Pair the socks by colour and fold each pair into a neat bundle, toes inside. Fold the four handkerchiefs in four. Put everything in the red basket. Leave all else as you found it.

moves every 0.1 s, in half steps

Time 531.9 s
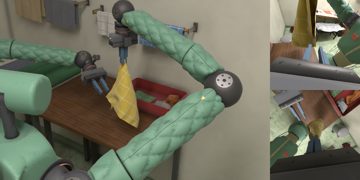C529 R485637546500600500588500548002e566618456 L464676551553541426419500442024e309639585

L508504480
L508504480
L509504481
L511504485
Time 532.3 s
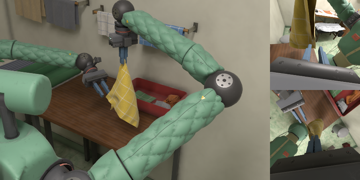C529 R485637546500600500588500548002e566618456 L466678548553541426419500442024e311639586

L513506483
L514506482
L514506482
L512504486
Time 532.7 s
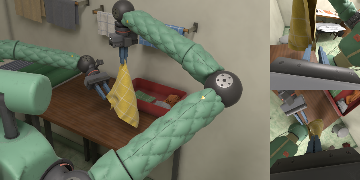C529 R485637546500600500588500548002e566618457 L469679545553541426419500442024e314639587

L509502489
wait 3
L500498497
hold
hold
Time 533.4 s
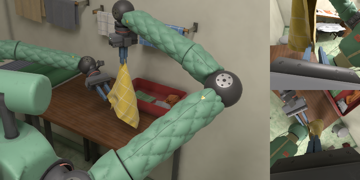C529 R485637546500600500588500548002e566618457 L470680544553541426419500442024e315639587

hold
L500496497502500499493
hold
L500498497500500500500
L500498497500500500493
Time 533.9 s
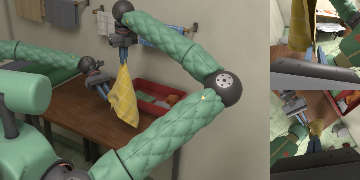C529 R485637546500600500588500548002e566618456 L470680544554541426419500442014e315639587

L500498497500500500493
L500496497500500500495
L500496497500500500496
hold
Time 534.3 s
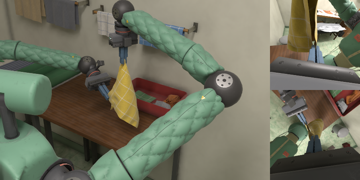C529 R485637546500600500588500548002e566618457 L470680544554541426419501442003e315639587

L500498497500500500497
hold
hold
L500496497500500500504
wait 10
R501498494500506500500 L499498496501498502500
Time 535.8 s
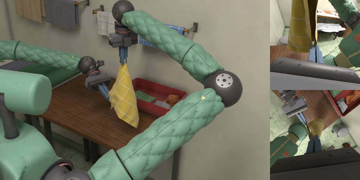C529 R485637546500600500588500548002e566618457 L470680544554540426419500442002e315639587

R503498493500514500500 L498498497504498502500
R504496492500522500500 L497496500505496504500
R507496493500528500500 L497496500506494505500
R507498493500534500500 L497494500506494505500
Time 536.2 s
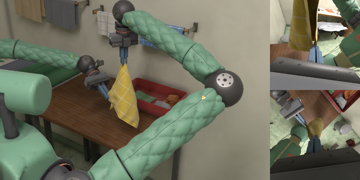C529 R486637545500600499594500535002e566617455 L469680544555544429421500439002e314637586

R506498491500534500500e500492490 L497494500506494505500
R507498490502534499500e501490487 L497494500506494505500e504480495
R509496489502534499500e502492489 L497492500506494505500
R509496489500534500500e503496490 L497490500506496505500
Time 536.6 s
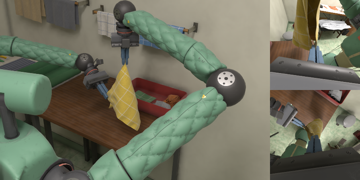C529 R487637544500600500599500511002e567614451 L468679545556549433423500436002e313632584

R509498491501532502500e501496492 L497490500506496505500
R509498491500532500500 L497490500505494504500
R509498489500534500500 L497490500505494504500
R508496487500534500500 L496490498506494505500
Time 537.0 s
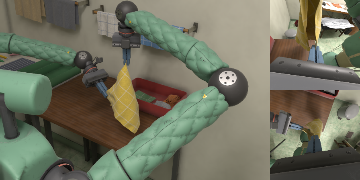C529 R489637542500600500599500487002e567612448 L468677545557553437425500433002e312628582

R509496486500534500500 L499488498506494505500
R509496486500534500500 L499486498506494505500
R511498487500534500500e501492487 L499486498505494506500
R511498487500532500500e499490486 L499486498506494505500
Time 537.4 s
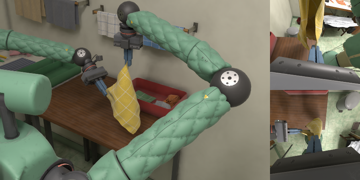C529 R491637540500600500593500463002e567610444 L467675546557557441428500430002e311623579

R511498487500532500500 L499486498506494505500
R509496486500532500500 L499486498506494505500
R511496487500534500500 L500486497506496505500
R512498486500534500500 L500486497506496505500
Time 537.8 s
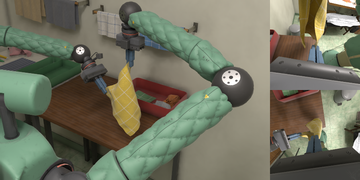C529 R493637538500600499582500442002e567607440 L467673546557562446431500428002e311617577

R512498486500534500500e502494486 L499486498505494506500
R511498485502534499500e501492484 L499486498507492510500
R511496485502534499500e501492484 L498484497511494512500
R513498483500532500500e502496486 L498482497513494515500
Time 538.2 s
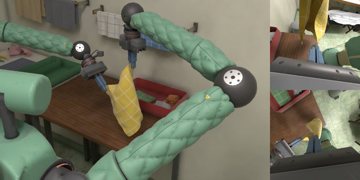C529 R495637536500600500568500426002e568605435 L467671546556567451434500425002e312609573

R513498483501532502500e504498485 L499482498512494516500e523456481
R514500482500534500500e504498485 L500480500512492516500e523468488
R515500484500534500500e504498485 L500480500512492516500e523472491
R514500485500534500500e503498483 L499476498513494515500e523474491
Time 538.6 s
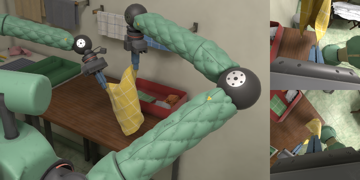C529 R498637533500600500545500411002e568603430 L466667546549578461438499421002e315601568

R514502482500532500500e504498482 L498476497512494513500e525480494
R515502479500534500500 L499476498511494515500e525474490
R515500479500534500500 L499474498511492515500e530462481
R515502479500534500500 L500474497512494516500
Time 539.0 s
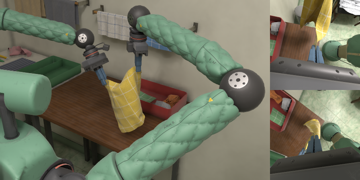C529 R501638530500600500523500403002e569602425 L466663546542585469442499419002e318594564

R515502479500532500500 L499474496513494515500
R516502481500532500500 L500474497513494515500e531470485
R514502482500534500500 L499474498512494516500e529486499
R512502482500534500500 L497474500510494517500e534484495
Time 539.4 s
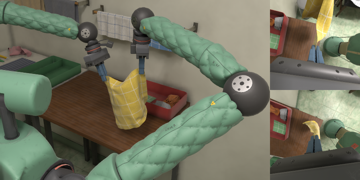C529 R504639526500600500499500400002e569601419 L466657546534592479445500416002e322587559

R512504482500534500500 L494474499513496518500
R514506478500532500500 L495472496514500519500
R514506478502532499500e502496479 L496470495512500521500
R514508478502534499500 L498470497512500521500
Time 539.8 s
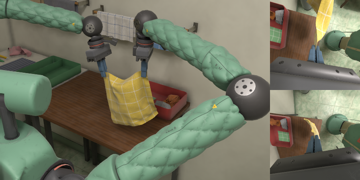C529 R507641523500600500478500402002e570601413 L465653546523596486447501416002e329580554

R512508479500534500500 L496470498514500519500
R513510481500532500500 L496470498515500521500e548478488
R510510480500532500500 L497470500512500521500e547492503
R508508484500526500500 L497476500510500517500e541496505
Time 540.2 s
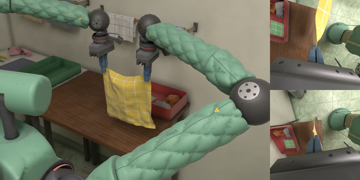C529 R510643518500600500453500412002e570600408 L465646546506600497447501415002e336574550

R506506488500520500500 L497480500507500513500
R501500492500510500500 L496488498505500506500
L496494498
hold
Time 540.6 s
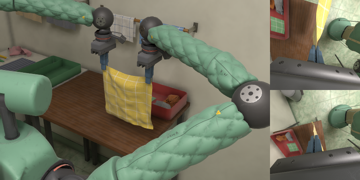C529 R512644516499600500445500416002e571601406 L465644546500600500446500416002e339572548

hold
hold
hold
hold
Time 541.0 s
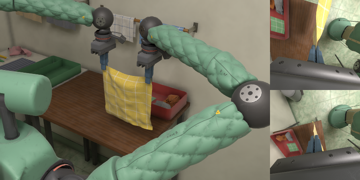C529 R511644516499600500445500416002e571601406 L465644546500600500446500416002e339573548

hold
hold
R496498501 L496498501
R494496502 L494498502
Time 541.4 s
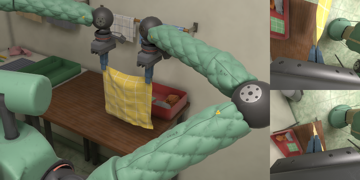C529 R511644516499600500445500416002e571601406 L465644546500600500446500416002e339573548

R494496502
hold
hold
hold
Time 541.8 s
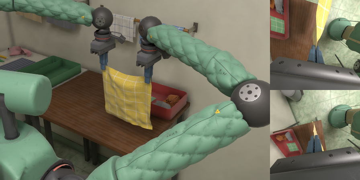C529 R511644517499600500445500416002e571600406 L465644546500600500446500416002e339573548

hold
R493506490 L491504491
R486514481 L484514485
R479524471e504506492 L477524475
R477530465 L474532467
